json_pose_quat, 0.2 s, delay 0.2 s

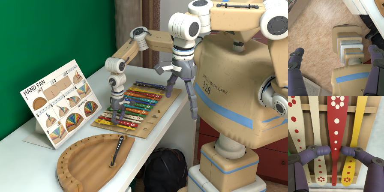R 321 -467 741, 0 0 -100, 76 65 0, 18, tips 0 -18 130, 0 17 130. L 373 168 1168, 0 0 -100, 0 -100 0, 126, tips 0 75 146, 0 -74 147. Base. Camera 887 960 1678, -39 -80 -46, -90 44 0
{"right": {"position": [0.321, -0.467, 0.741], "rotation": [0.001, -0.421, -0.907, -0.001], "gripper": 0.018, "thumb": [0.000, -0.018, 0.130], "index": [0.000, 0.017, 0.130]}, "left": {"position": [0.373, 0.168, 1.168], "rotation": [0.000, -1.000, 0.000, 0.001], "gripper": 0.126, "thumb": [0.000, 0.075, 0.146], "index": [0.000, -0.074, 0.147]}, "base": [0.000, 0.000, 0.000]}

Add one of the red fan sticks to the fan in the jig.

{"right": {"position": [0.320, -0.468, 0.738], "rotation": [0.002, -0.421, -0.907, -0.001], "gripper": 0.000, "thumb": [0.000, -0.013, 0.128], "index": [0.000, 0.010, 0.128]}, "left": {"rotation": [0.000, -1.000, 0.000, 0.000]}}
